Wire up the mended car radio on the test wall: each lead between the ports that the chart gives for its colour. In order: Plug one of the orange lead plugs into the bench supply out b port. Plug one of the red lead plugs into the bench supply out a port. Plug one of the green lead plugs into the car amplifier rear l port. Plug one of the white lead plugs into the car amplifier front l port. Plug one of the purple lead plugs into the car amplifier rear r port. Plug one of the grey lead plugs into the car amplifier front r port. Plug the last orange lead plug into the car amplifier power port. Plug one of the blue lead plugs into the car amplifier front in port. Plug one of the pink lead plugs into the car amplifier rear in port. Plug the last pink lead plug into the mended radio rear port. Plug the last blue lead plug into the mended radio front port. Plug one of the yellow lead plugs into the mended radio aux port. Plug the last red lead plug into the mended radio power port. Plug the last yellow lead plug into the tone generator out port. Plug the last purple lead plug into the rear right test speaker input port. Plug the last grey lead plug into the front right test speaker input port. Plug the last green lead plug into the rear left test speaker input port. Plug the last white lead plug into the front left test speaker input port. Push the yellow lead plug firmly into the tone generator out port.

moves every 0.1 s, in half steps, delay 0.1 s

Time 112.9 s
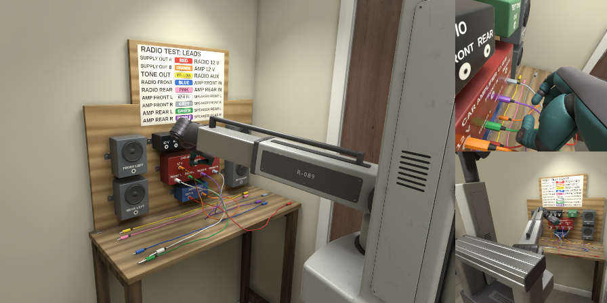C514 R477586540481589541586495551005t518531604i518565605m506536586r492532578l482532570e483548487

R587522529498534506500
R584526533500536506500
R580528534500536506500
R576530532498534508500
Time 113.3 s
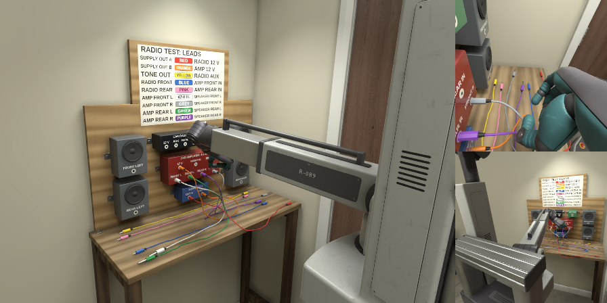C514 R498592548488589545597501523005t518531604i518565605m506537586r492532578l482532570e496552498

R572532532498534508500
R570532534498536506500
R570536534498536506500
R570538534500534508500
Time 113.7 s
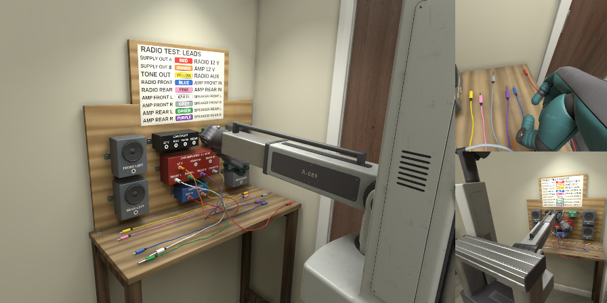C514 R515600555495589546600508496005t518531604i518565605m506537586r492532578l482532570e505557510

R568542536500534508500
R568548536498536506500
R566552536498534506500
R564558536498532508500
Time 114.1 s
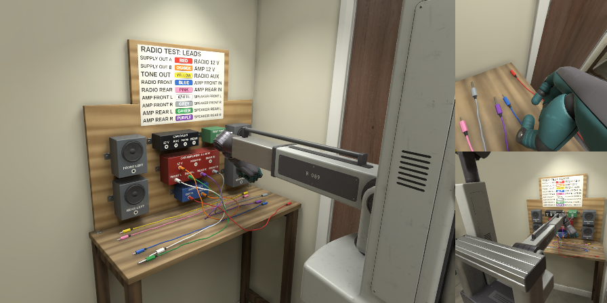C514 R528609561501589546596512473006t518531604i518565605m506537586r492532578l482532570e513562520

R560566533500532506500
R555572529500528506500
R543570524498524506500
R531562518498518504500
